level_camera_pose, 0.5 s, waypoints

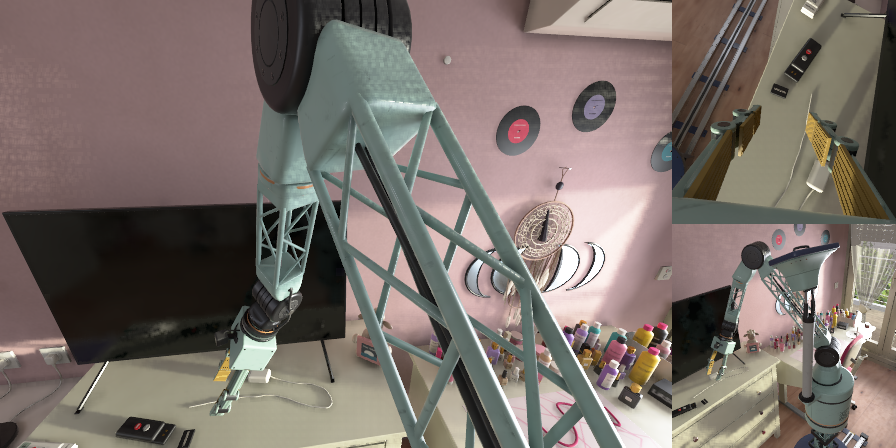R -303 630 446, -50 86 -3, -31 -15 94, 74. Base. Camera 978, 0 34 94, 100 0 0
R424658362450586497469485594074 B500500500

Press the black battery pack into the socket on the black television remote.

R404674356443582494489500599074
